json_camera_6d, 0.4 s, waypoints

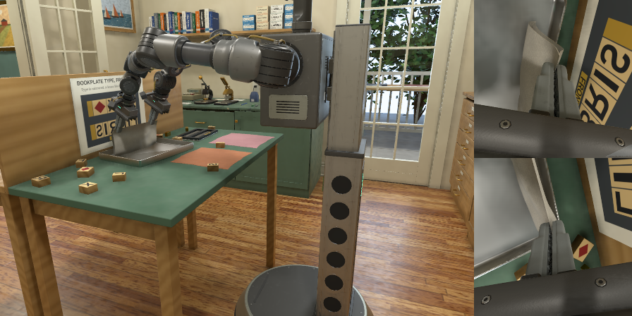R -387 -166 1526, -39 79 47, -77 -56 30, 2. L -483 -118 1368, -39 79 47, -77 -56 30, 2. Base. Camera 384, -1 -96 -28
{"right": {"position": [-0.387, -0.166, 1.526], "rotation": [-0.503, 0.246, -0.829, -0.769, -0.564, 0.300], "gripper": 0.002}, "left": {"position": [-0.483, -0.118, 1.368], "rotation": [-0.506, 0.246, -0.827, -0.768, -0.564, 0.303], "gripper": 0.002}, "base": [0.000, 0.000, 0.000]}

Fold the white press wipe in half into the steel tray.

{"right": {"position": [-0.369, -0.147, 1.521], "rotation": [-0.503, 0.245, -0.829, -0.769, -0.564, 0.301], "gripper": 0.000}, "left": {"position": [-0.465, -0.100, 1.364], "rotation": [-0.506, 0.245, -0.827, -0.768, -0.564, 0.303], "gripper": 0.000}, "base": [0.000, 0.000, 0.000]}
